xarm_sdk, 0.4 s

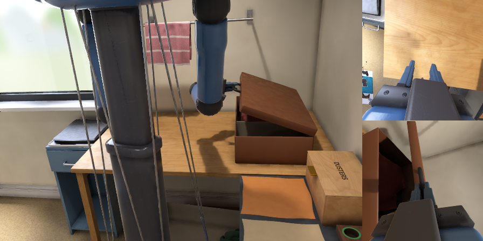R 623 -162 1048, 77 -63 -12, 3 -15 99, 12. L 342 358 982, 20 4 -98, 20 -98 0, 41. Base. Camera -895 -507 1516, 85 37 -38, 37 -93 -8
right.set_servo_cartesian([623.5, -161.5, 1048.3, 96.8, -5.5, 50.3])
right.set_gripper_position(108)
left.set_servo_cartesian([342.3, 357.7, 982.1, 179.7, -11.9, 11.9])
left.set_gripper_position(373)
base.move(0.0, 0.0, 0.0)

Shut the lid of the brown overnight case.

right.set_servo_cartesian([619.7, -149.5, 1026.0, 97.5, -5.4, 50.1])
right.set_gripper_position(89)
left.set_servo_cartesian([341.3, 358.3, 982.3, 179.6, -11.9, 11.9])
base.move(0.0, 0.2, 0.0)
